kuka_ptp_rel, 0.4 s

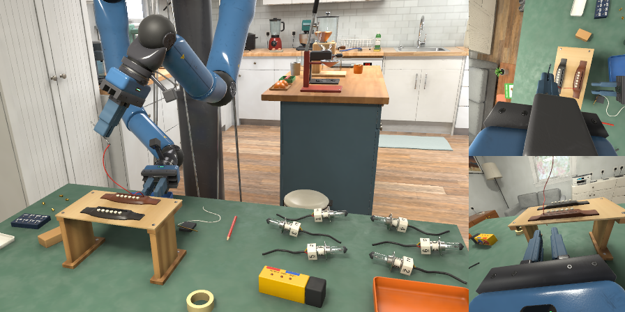R joints -50 -4 74 -103 -47 -67, 491 30 925, 99 8 -9, 8 -100 0, 20. L joints -12 30 97 26 -100 -79, 624 2 1136, 29 -50 -82, -92 10 -39, 1. Torso joints 790. Base. Camera 1351 414 1350, -92 -18 -34, -18 98 -3

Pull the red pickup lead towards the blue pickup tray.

R: PTP_REL {A1 0.20, A2 2.03, A3 -6.97, A4 -7.50, A5 -2.12, A6 8.50}
L: GRIP(0.0)
